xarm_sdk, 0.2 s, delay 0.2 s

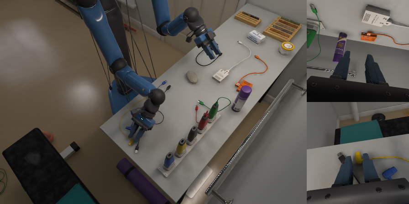R 550 -437 27, 3 -77 -64, -100 -4 0, 25. L 584 119 173, 76 0 -65, 0 100 0, 36. Camera 914 -629 900, -41 38 -83, 72 69 -4
right.set_servo_cartesian([550.4, -436.9, 27.0, -179.9, -50.0, -88.1])
right.set_gripper_position(225)
left.set_servo_cartesian([583.5, 118.6, 173.1, 180.0, 49.7, 179.8])
left.set_gripper_position(325)

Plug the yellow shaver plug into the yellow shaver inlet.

right.set_servo_cartesian([550.3, -439.0, 22.1, -179.8, -49.9, -88.1])
left.set_servo_cartesian([583.6, 119.1, 173.0, 180.0, 49.7, 179.8])
